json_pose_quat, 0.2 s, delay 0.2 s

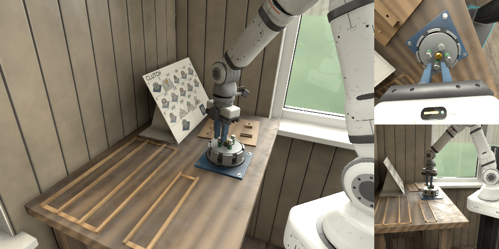R 178 -431 103, 0 -1 -100, -28 96 -1, 21. Base. Camera 540 220 507, -31 -84 -44, -94 34 1
{"arm": {"position": [0.178, -0.431, 0.103], "rotation": [0.000, 0.139, -0.990, 0.003], "gripper": 0.021}, "base": [0.000, 0.000, 0.000]}

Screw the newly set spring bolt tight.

{"arm": {"position": [0.178, -0.431, 0.104], "rotation": [0.002, 0.551, -0.834, 0.003]}}
